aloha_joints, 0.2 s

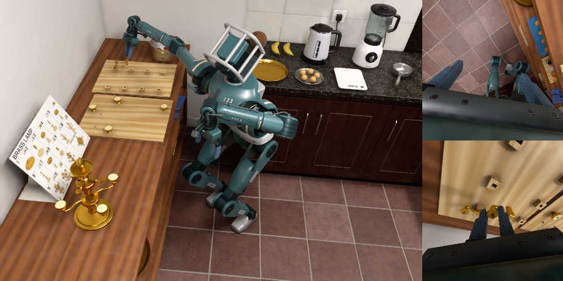R joints 95 106 -69 46 -93 100 123, 162 -793 127, 31 3 -95, 4 100 4, 21. L joints 147 47 -119 105 129 -97 50, 382 228 264, 0 0 -100, 0 -100 0, 110. Torso joints 245. Base. Camera 1158 1114 1407, -49 -54 -68, -77 64 4
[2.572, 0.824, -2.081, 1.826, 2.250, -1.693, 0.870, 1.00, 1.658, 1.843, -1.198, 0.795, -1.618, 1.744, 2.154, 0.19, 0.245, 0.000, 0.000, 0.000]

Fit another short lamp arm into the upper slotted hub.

[2.572, 0.825, -2.082, 1.826, 2.250, -1.693, 0.870, 1.00, 1.652, 1.837, -1.178, 0.803, -1.623, 1.754, 2.168, 0.00, 0.245, 0.000, 0.000, 0.000]
